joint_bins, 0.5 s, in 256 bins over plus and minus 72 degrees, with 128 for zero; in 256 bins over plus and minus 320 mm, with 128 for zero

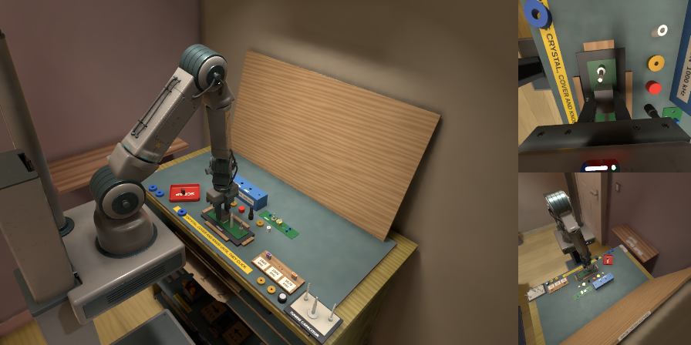R joints 7 37 11 134 -36 12 -55, 413 16 868, 0 -1 -100, 100 2 0, 27. Torso joints 596. Base. Camera -179 -739 1700, 59 58 -56, 73 -68 7

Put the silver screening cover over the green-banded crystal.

127 130 126 128 127 126 129 3 128 128 128 128
